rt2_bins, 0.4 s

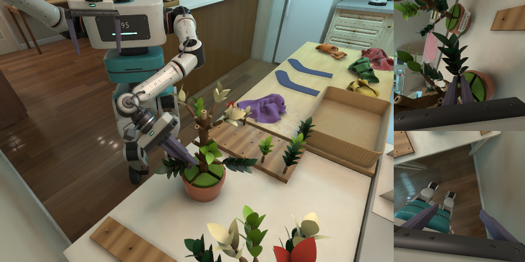R 285 -75 428, -9 -17 -98, 36 -92 12, 128. L 662 220 187, 38 66 -65, 1 -70 -71, 11. Base. Camera 1103 203 694, -76 7 -65, 11 99 -2

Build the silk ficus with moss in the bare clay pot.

0 128 128 128 128 128 128 0 123 133 124 128 128 128 255 128 128 128
